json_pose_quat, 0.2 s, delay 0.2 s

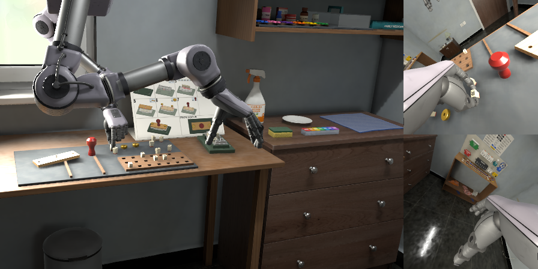R 385 -348 1072, 0 0 -100, 100 0 0, 96, tips 15 -12 123, 26 105 124, 5 106 125, -16 106 122, -40 102 103. L 68 328 835, 0 0 -100, -47 88 0, 7, tips 15 -31 125, 22 -62 126, 5 -43 74, -11 -40 66, -27 -38 60. Base. Camera 127 -1410 1413, 16 94 -29, 99 -15 6
{"right": {"position": [0.385, -0.348, 1.072], "rotation": [0.000, 0.707, 0.707, 0.000], "gripper": 0.096, "thumb": [0.015, -0.012, 0.123], "index": [0.026, 0.105, 0.124], "middle": [0.005, 0.106, 0.125], "ring": [-0.016, 0.106, 0.122], "little": [-0.040, 0.102, 0.103]}, "left": {"position": [0.068, 0.328, 0.835], "rotation": [0.000, -0.240, 0.971, -0.001], "gripper": 0.007, "thumb": [0.015, -0.031, 0.125], "index": [0.022, -0.062, 0.126], "middle": [0.005, -0.043, 0.074], "ring": [-0.011, -0.040, 0.066], "little": [-0.027, -0.038, 0.060]}, "base": [0.000, 0.000, 0.000]}

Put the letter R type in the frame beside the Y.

{"left": {"gripper": 0.000, "thumb": [0.016, -0.041, 0.122], "index": [0.021, -0.051, 0.122], "middle": [0.005, -0.043, 0.071], "ring": [-0.011, -0.040, 0.063], "little": [-0.027, -0.038, 0.057]}}
